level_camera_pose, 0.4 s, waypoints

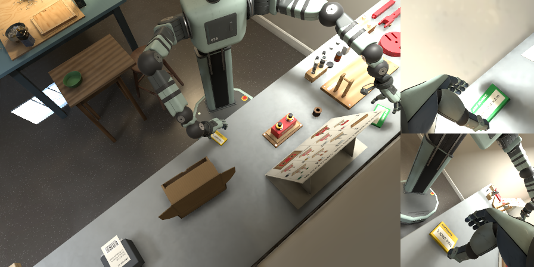R -90 1081 568, 3 100 0, 70 -2 71, 63, tips 13 1 105, 18 77 106, 3 77 105, -11 78 103. L 635 1084 634, 3 100 -1, -78 3 62, 76, tips 13 5 104, 17 -83 105, 3 -83 105, -10 -83 102. Base. Camera 1170, -13 88 46, 99 15 0
R477770392503600500570498571063t500500500i500500500m500500500r500500500 L659771409503600499422503562076t500500500i500500500m500500500r500500500 B500500500

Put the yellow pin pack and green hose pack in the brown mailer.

R480790394503600500570498571062i500499500m500499500r500499500 L662790407503600499422503562075t500499500
